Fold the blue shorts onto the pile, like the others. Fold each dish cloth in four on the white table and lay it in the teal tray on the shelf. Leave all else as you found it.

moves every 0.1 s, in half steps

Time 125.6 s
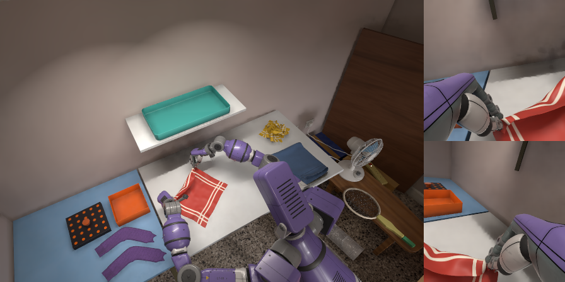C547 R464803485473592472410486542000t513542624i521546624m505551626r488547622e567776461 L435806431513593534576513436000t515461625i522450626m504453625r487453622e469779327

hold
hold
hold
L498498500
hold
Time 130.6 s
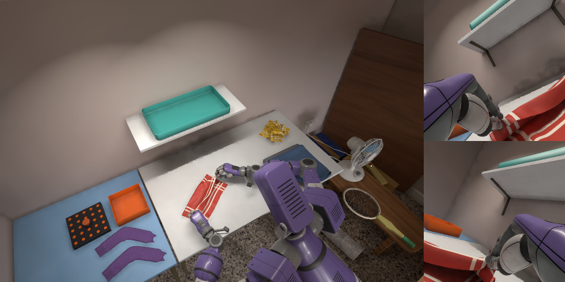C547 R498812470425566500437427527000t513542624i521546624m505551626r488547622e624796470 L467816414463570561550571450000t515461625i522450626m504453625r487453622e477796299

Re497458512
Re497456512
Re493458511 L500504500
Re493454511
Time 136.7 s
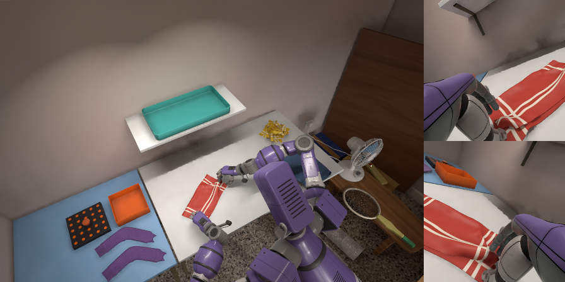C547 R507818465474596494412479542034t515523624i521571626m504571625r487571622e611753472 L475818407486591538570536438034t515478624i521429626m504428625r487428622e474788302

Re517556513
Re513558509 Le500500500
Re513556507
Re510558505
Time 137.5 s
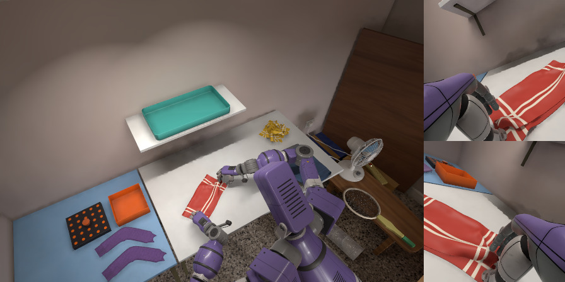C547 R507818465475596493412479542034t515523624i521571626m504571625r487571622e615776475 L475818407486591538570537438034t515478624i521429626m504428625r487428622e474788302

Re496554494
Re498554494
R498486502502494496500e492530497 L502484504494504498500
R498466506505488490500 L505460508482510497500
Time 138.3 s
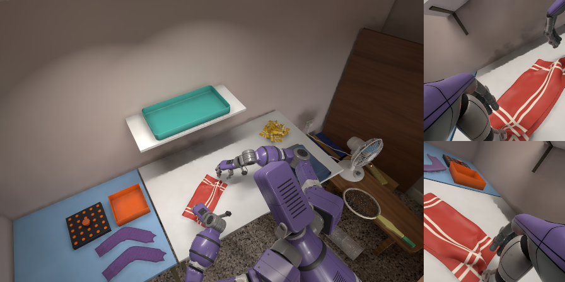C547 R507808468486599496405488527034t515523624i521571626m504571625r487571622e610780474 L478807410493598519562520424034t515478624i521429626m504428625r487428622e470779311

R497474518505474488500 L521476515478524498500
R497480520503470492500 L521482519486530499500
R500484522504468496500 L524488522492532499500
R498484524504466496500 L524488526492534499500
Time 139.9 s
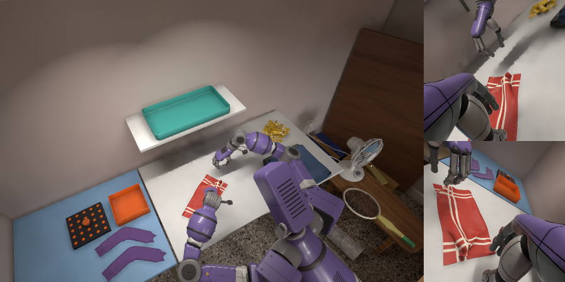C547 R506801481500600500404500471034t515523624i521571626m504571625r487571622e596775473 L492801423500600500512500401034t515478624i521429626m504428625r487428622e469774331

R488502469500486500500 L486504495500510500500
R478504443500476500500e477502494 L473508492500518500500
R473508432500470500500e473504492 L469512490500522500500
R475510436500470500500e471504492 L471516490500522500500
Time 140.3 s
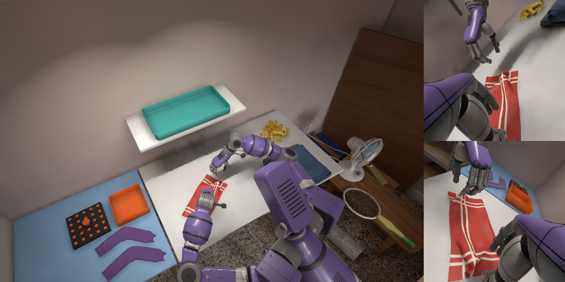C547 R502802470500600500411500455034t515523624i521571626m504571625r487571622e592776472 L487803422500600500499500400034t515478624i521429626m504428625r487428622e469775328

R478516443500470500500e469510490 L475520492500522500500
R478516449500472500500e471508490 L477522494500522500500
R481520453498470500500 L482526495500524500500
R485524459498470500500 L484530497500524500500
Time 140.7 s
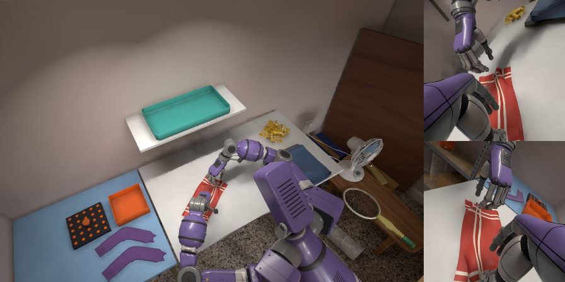C547 R498806459500600500422500437034t515523624i521571626m504571625r487571622e585778470 L483808420500600500482500402034t515478624i521429626m504428625r487428622e469779326

R487524465500472500500 L488528499500522500500
R488528471500472500500 L490530499500522500500
R488530479500472500500 L494534502500520500500
R491534483500474500500 L496538504500518500500
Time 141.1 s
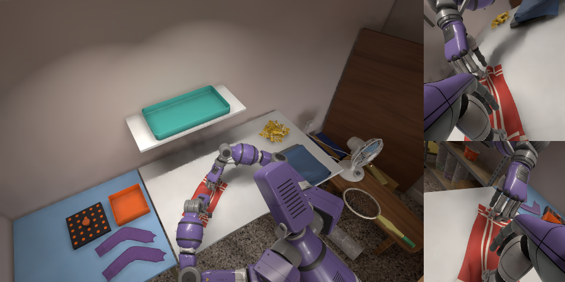C547 R495812454500600500437500423034t515523624i521571626m504571625r487571622e579781467 L481815421500600500467500406034t515478624i521429626m504428625r487428622e469782326

R493542486500480500500 L500542506500514500500
R497550492500484500500 L500544504500510500500
R500554500500490500500 L500544500500506500500
R502550504 L498534496500504500500
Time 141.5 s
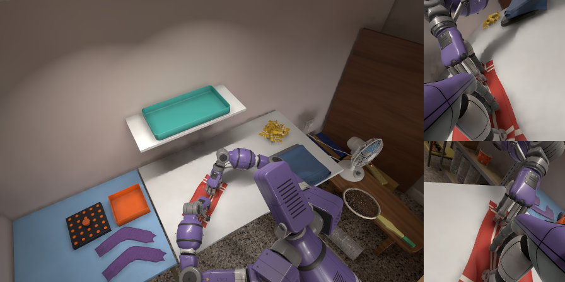C547 R495822453500600499445500417034t515523624i521571626m504571625r487571622e576785465 L481824421500600500461500408034t515478624i521429626m504428625r487428622e470787327

R502530504500498500500 L498518496
hold
hold
R500500502 L500502498
R505500508 L497502492i500501500
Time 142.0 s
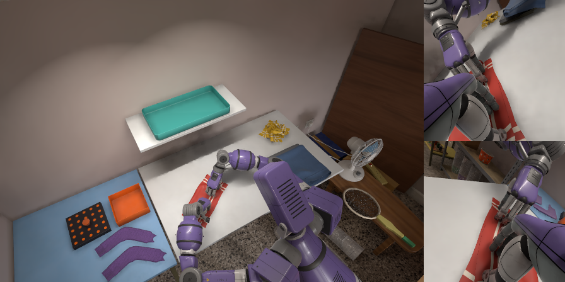C547 R495825453500600500445500416033t515523624i521571626m504571625r487571622e576787465 L481825421500600500460500408034t515478624i521428626m504428625r487428622e470788327

R509500513 L493502484e499492486
R513500517 L491502481
R513500519 L491502481
R513500519 L493502482
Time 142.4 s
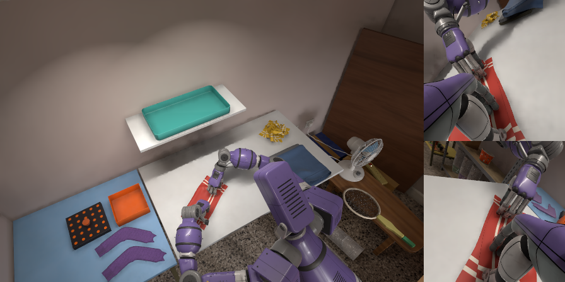C547 R497825456500600500445500416033t515523624i521571626m504571625r487571622e578787466 L479825417500600501460501408034t515477624i521428626m504428625r487428622e470787323

R511500519 L491502483i500502499
R511500519 L491502481
R513502517e513494507 L491502481t499500500i501503499
R513502517 L491502481
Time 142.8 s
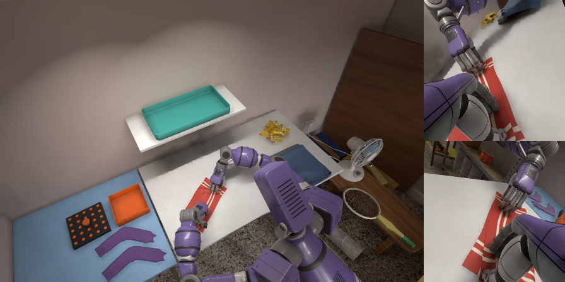C547 R499825460500600499445499416033t515523624i521571626m504571625r487571622e580787467 L478825414500600500460501408033t515477624i521429625m504428625r487428622e470787319

R513500519 L493500480m500501500
R513500519 L493500480t500502501
R513500519 L493502480i499500501
R513500519 L493502482t500502501m499501500
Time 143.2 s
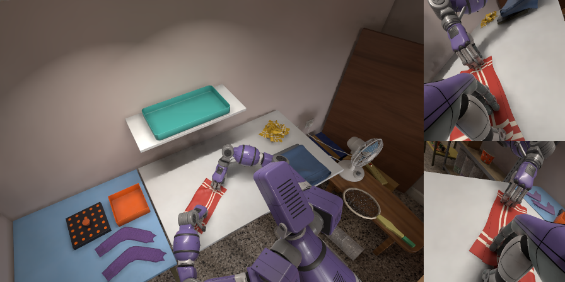C547 R503825464500600499446499416035t515523624i521571626m504574626r487572622e582786468 L476825409500600500460501408031t514475624i522430625m504429625r487428622e471787316

R513502519 L493502480t500503500
R513502517m500496499 L493502480t500505500
R513502519m500495499 L490502479m500499500
R513502519 L491502481t500507501
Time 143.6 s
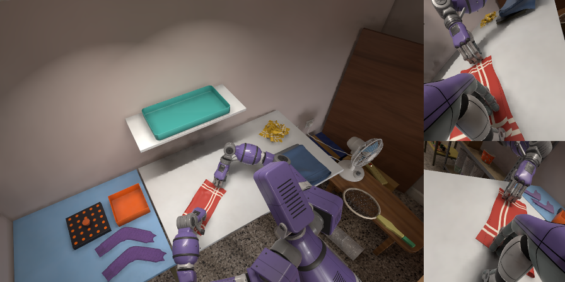C547 R506825468500600499445499416033t515523624i521571626m504571625r487572622e584786469 L474825406500600500460501408031t515476624i521431626m503430625r487428622e471787312

R513500517m500499500 L493502480t501505501i500499500
R513500517m500501500 L495502480
R511500517 L493502480i500497500
R513502517 L493502480
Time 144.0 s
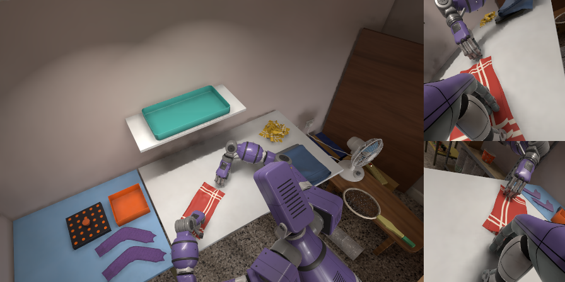C547 R508825471500600499445499416033t515523624i521571626m504570625r487572622e586786469 L473825402500600500460500408033t515478625i521431625m504429625r487428622e472786308

R513500517 L495502480t500504500
R513500517 L495502480i501498500
R511500515 L495502482t500503500i501498500
R509500509 L495502488
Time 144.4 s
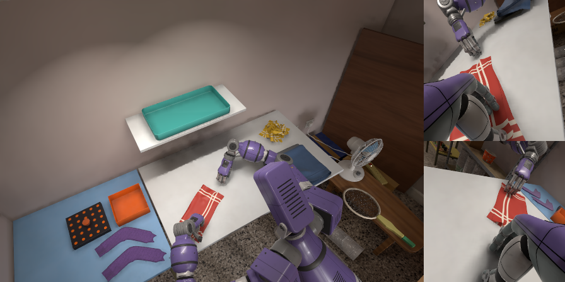C547 R511825475500600500445500416033t515523624i521571626m504571625r487572622e588786470 L472825398500600500460500408035t515479624i521429625m504429625r487428622e472786305

Li500498500
R500500500 Lt500501500i500499500r500502500
L500502500t500494499i499503499m500502499r500506500
Lt501488498i499506499m501504499
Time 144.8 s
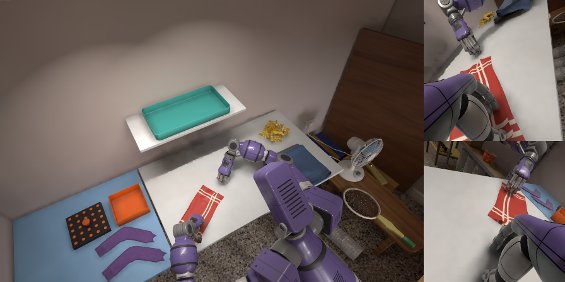C547 R511825475500600500445500416033t515523624i521571626m504571625r487572622e588786470 L472825397500600500460500408034t515478624i521429625m504429625r487430622e473786304

Lt501484497i499508499m501505499
hold
R498490502500502500500 L500490500500498500500t500497500i500503500m500502500r500503500
R498474506500506500500 L500474496500496500500t499503501r500504500
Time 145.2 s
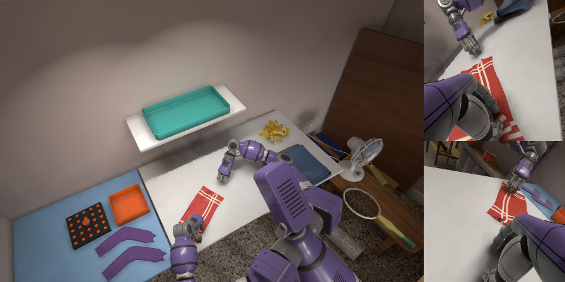C547 R511824475500600500445500417033t515523624i521571626m504571625r487572622e588786470 L472824397500600500461500408014t516463622i520436624m505434624r487435622e473786304

R497460510500508500500 L498460494500492500500t499505502m500501501e499480492
R497454512500508500500 L498454494500492500500t499512502i501493501m500495501r500492500e499476492
R497456510500508500500 L498456494500492500500
R498474506 L500472496
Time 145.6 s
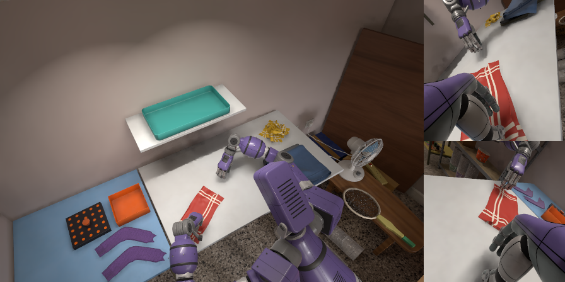C547 R511815478500600499440500420033t515523624i521571626m504571625r487572622e587781470 L471816396500600500466500406028t515474624i521431625m504430625r487431622e472781303

hold
R500500500
Lt500501500
R475500482500502500500 L498500496500494500500t500504500i500497500m500497500r500497500
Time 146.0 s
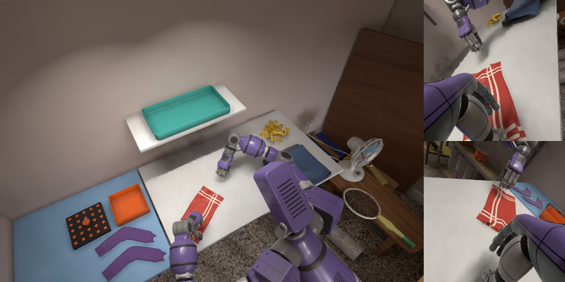C547 R510814478500600499439500420033t515523624i521571626m504571625r487572622e587781470 L471814395500600500467500406033t515477624i521429625m504429625r487428622e472781303

R443502454500504500500 L495500488500488500500
R423502437500506500500 L493502484502484500500
R423500437500506500500 L493502484502482502500
R428500443500506502500 L495504488500482502500
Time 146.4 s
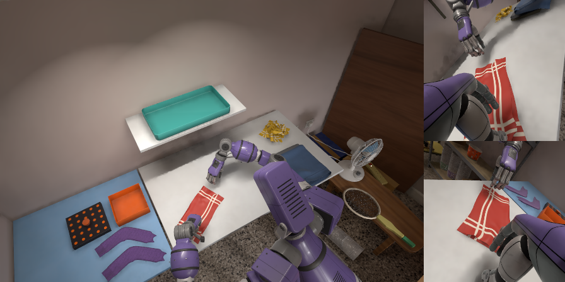C547 R495814465500600499437500423033t515523624i521571626m504571625r487572622e577781466 L470814393499600501478501402039t515480624i521427625m504426625r487425622e474780298

R434502447502506502500e454490477 L495506488500482500500
R440502450502506502500 L497506488500482500500
R447502456500506502500 L495506490500482502500
R453504459500506502500 L497506492500482502500
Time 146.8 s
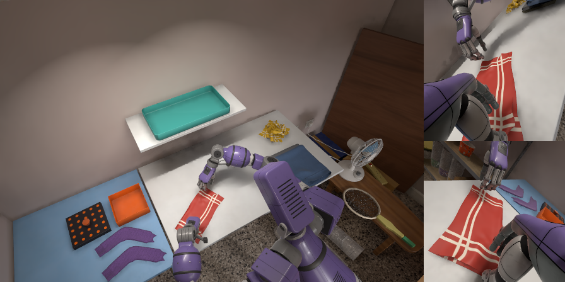C547 R483815455500600500433500426033t515523624i521571626m504571625r487572622e568780461 L469816390499600501491500400039t515480624i521427625m504426625r487425622e475780295

R457504461500508500500 L495508492502482500500
R465504466500508500500 L498510494502482500500
R470504470500506502500 L498512496500482502500
R476508476500506502500 L500512496500482502500
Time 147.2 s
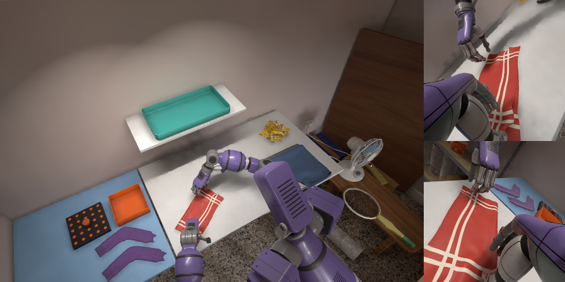C547 R476816448499600500430500429033t515523624i521571626m504571625r487572622e562780457 L468818389498600501505501400039t515480624i521427625m504426625r487425622e477780292

R484508479500506502500 L500512498500482500500
R489522481500506500500 L500516498500480500500
R493538486502508500500 L500522500500478500500
R497536490500506500500 L500520500502484500500
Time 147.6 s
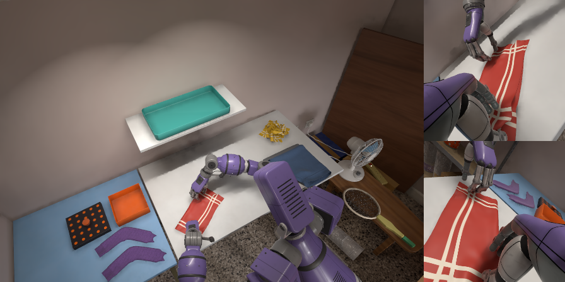C547 R474821445499600501426500433033t515523624i521571626m504571625r487572622e561783456 L468822389498600501519501402039t515480624i521427625m504426625r487425622e477780290

R500516496 L500510500
hold
hold
R500506500 L500506500498500500500
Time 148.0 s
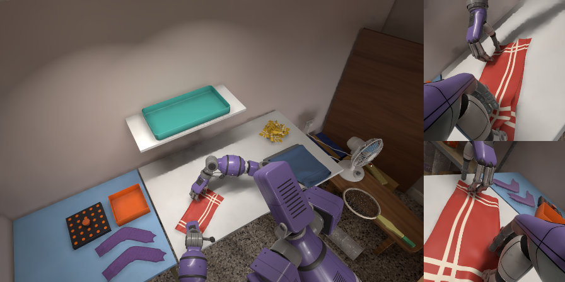C547 R474822445499600500426500433033t515523624i521571626m504571625r487572622e562784456 L468822389498600502520502402039t515480624i521427625m504426625r487425622e477781290

R500510500 L500512500
R500512502 L500514500
R500510500 L500512500
R500508500 L500508500
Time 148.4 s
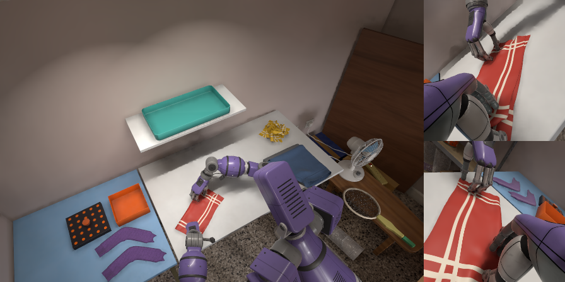C547 R474825445499600500426500433033t515523624i521571626m504571625r487572622e562785456 L468825389498600501520501402039t515480624i521427625m504426625r487425622e477781290

hold
hold
L498502504t501503500i499496500m500497500r500497500
L498502506t501509500i499490500m500490500r500492500
L499502508t501517500i499482500m499483500r500487500
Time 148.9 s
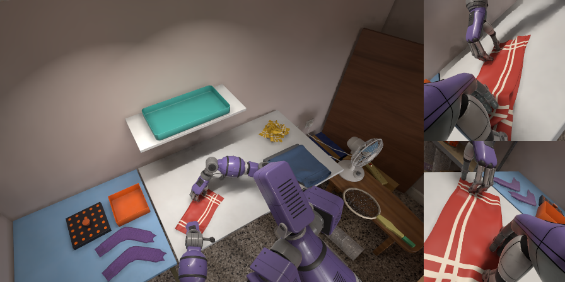C547 R474825445499600500426499433033t515523624i521571626m504571625r487572622e562786456 L468825389498600501520501402045t515483624i521423625m504423625r487422622e477782291

Ri499500499 L498502506t501523499i500476499m499477499r500484500
Rt499500500 L498502506t501526498i500477498m499476498r500484500
L498502506t500521497i500491500m500481497
L499500508t500510498i500501500m500491498
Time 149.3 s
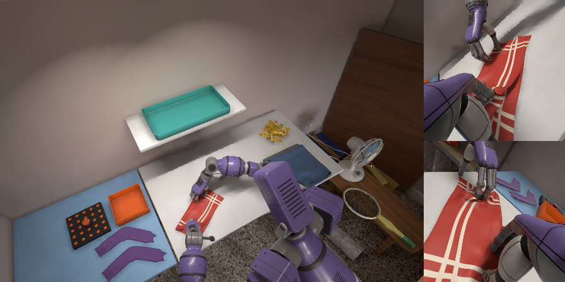C547 R474825445499600500426500433033t515523624i520571625m504571625r487572622e562786456 L468825391498600501520501402094t516507623i521398624m503399624r487405622e477782292

Ri501500501 L499500508t499496501i500506501m501504501
L498500506t499491502m501509502
L498500506t499491502m500509502
L499500508t500494501i500503500m500502501r500502500
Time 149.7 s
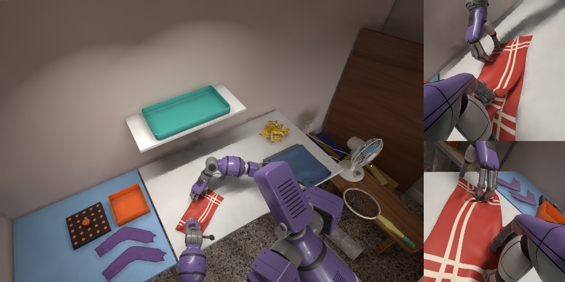C547 R474825445499600500426500433033t515523624i521571626m504571625r487572622e562786456 L468825392498600501520501402089t515506624i521403625m504401625r487402622e476783294

L499500508t500491502i500506501m500502501r500506500
L498500506t500489501i500507501m500502500r500506500
L498500506t500493501i500504501m500502500r500505500
L499502508t500498500
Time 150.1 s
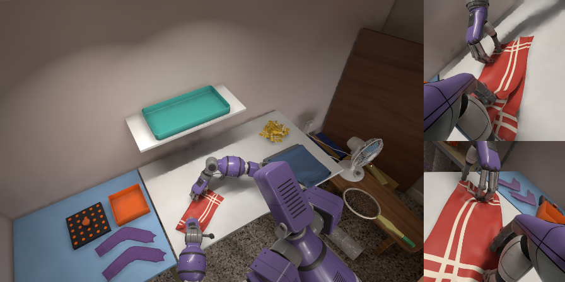C547 R474825445499600500426500433033t515523624i521571626m504571625r487572622e562786456 L468825393498600501520501402076t515497625i521409626m504403625r487408622e475783295

L499502508m500501500r500503500
Ri499500499
Lt500501499
hold
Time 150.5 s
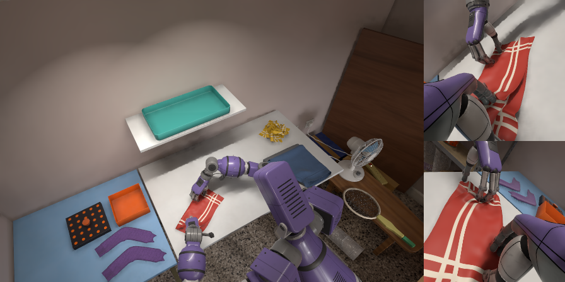C547 R474825445499600500426500433033t515523624i520571625m504571625r487572622e562786456 L467825395498600501520501402076t515498625i520410626m504404625r487411622e475783296

Rt500499500 Lm500499500
Ri501500501 Lm500501500r500501500
Li501500499
Lr500501500
L500500496i500499499r500499500
L501500490t500501500i500497500r500496500
L503500488t500502500i500496500r500494500
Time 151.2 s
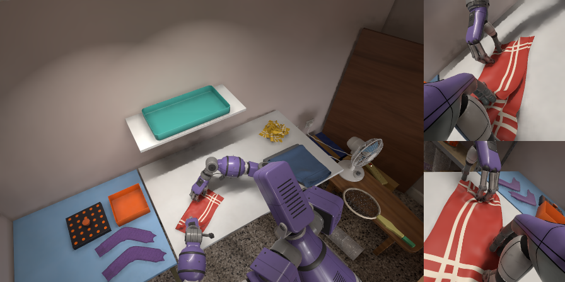C547 R474825445499600500426499433033t515522624i521570626m504571625r487572622e562786456 L467825394498600501520501402077t515498624i521409625m504405625r487411622e475783295

Ri500501500 L503500488m500501500r500495500
L503500490r500497500
L501500488500500498500
L501498490495500492500
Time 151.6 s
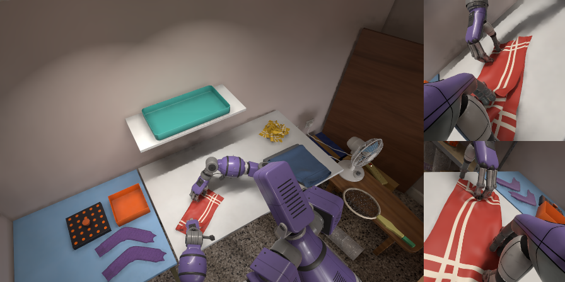C547 R474825445499600500426499433033t515522624i521571625m504571625r487572622e562786456 L468825391498600501520501402080t515500624i521406625m504405625r487406622e476782293

L499496490493500486500e496488506
L499496490491500485500
L499496488493500486500
L503498486495500492500m500501500
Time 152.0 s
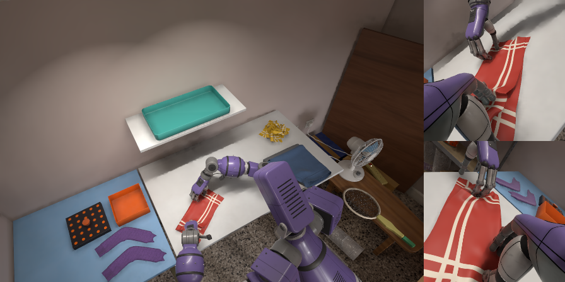C547 R474825445499600500426500433033t515522624i521571625m504571625r487572622e562786456 L469824389508600496520495402080t515500624i521406625m504405625r487406622e476781293

Rt501500500 L503500484
L505500484m500502500
L503500484m500502501
Ri499501499 L503500486
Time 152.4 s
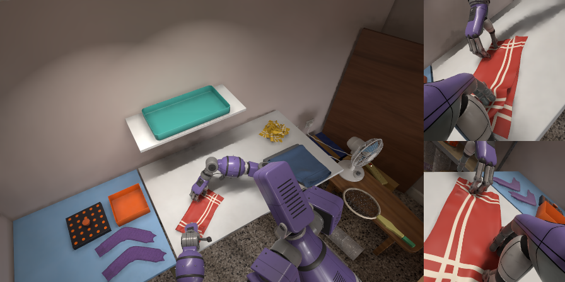C547 R474825445499600500426500433033t515523624i521571625m504571625r487572622e562786456 L469824385509600495520494402079t515500624i521406625m504406625r487406622e477780290

L503500486
L503502486
Ri500500501 L503502488
Rt500504500r500496500 L503498490
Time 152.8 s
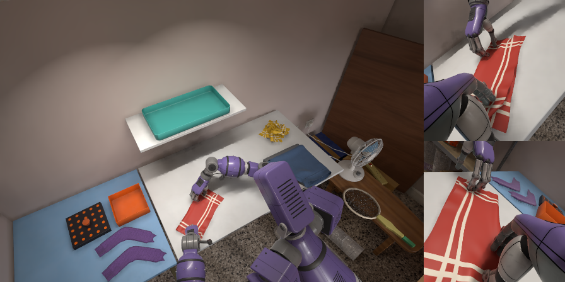C547 R474825445499600500426500433034t515523624i520572625m504571625r487572622e562786456 L470824383509600496520494402080t515500624i521406625m504405626r487406622e479779287

Rt500509499i501497500m500498500 L501492492
Rt501513497i500494498m500496499r500495500 L502484494
Rt500509498i500495499 L502474494m500499499
R500500500t500502500i500498500m500497500r500497500 L500466496
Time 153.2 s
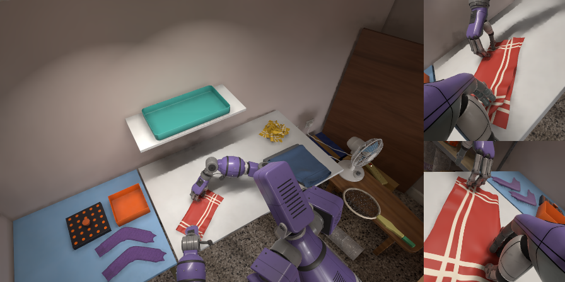C547 R474825445499600500426500433021t516532623i521568624m504568625r487567622e562786456 L470822381509600495520494402079t515500624i521406625m504407626r487406622e479778286

Rt499497501i500501501m500499501 L500462498
Rt499489502i500504501m500504501r500506500 L500474500
hold
Rm500504500
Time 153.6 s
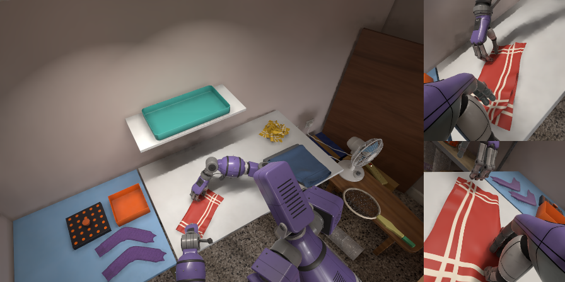C547 R474825445499600500426499433025t515528624i521569625m504569625r487568622e562786456 L471815381509600495520494402080t515500624i521406625m504406625r487406622e479777286

Rt500495500
Rt500497500
Rt501497500
L498500506t500493500i500506500m500506500r500505500
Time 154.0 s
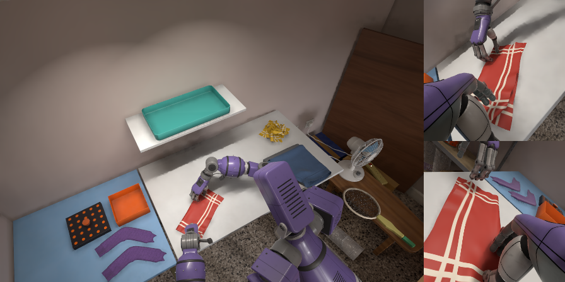C547 R474825445499600500426500433033t515523624i521570625m504571625r487572622e562786456 L470816381509600495520494402080t515500624i521406625m504406625r487406622e479777286

Ri501501500 L497500516502498502500t500488500i500512500m500512500r500510500
L498500522502496506500t500487500i500513500m500512500r500511500
Rt500500501 L498502522502496506500t500488500i500512500m500512500r500511500
Ri500501500 L497502520502496506500t500499500i500501500m500500501
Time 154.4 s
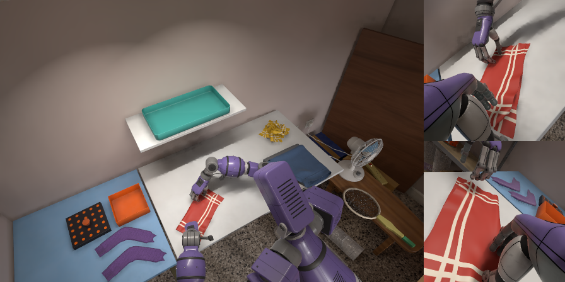C547 R474825445499600500426500433034t515522624i521571625m504571625r487572622e562786456 L470816385506600497522495403053t515487624i521419625m504419625r487417622e478778289

L497504518504496506500t501490500i500505500m500502500r500507500
L499504516504496506500t500501500i500502500m500502500r500502500
L499504512502496506500t500497500i500505500m500506500r500504500
L501504510502498506500t500498500i500504500m500505500
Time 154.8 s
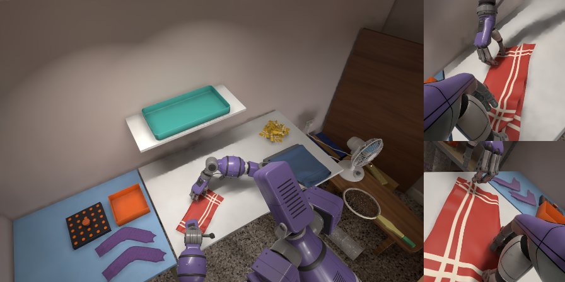C547 R474825445499600500426500433034t515522625i521571625m504571625r487572622e562786456 L469816388502600499525499403046t515484624i521423625m504422625r487423622e477779291

L501506508502498506500t500493499m500501499
Rt499500500 L500508504502498506500t502477495i500512498m500505498
L500510502502498504500t500499500i500501500m500501500
L500514500502498502500t500505501i500498500m500501501
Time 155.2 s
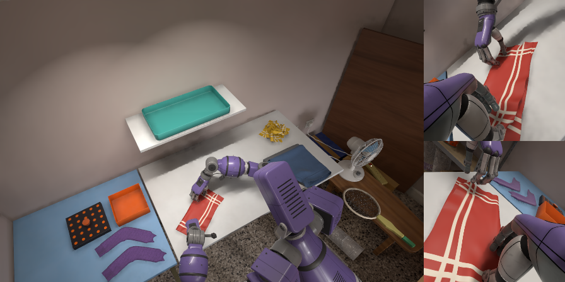C547 R474825445499600500426500433034t515523625i521571625m504571625r487572622e562786456 L469818389498600501527501404025t516469622i521432624m504426624r487425622e477780291

L500518500i500494501
Rt500500499 L500520500
L500520500
L500522500
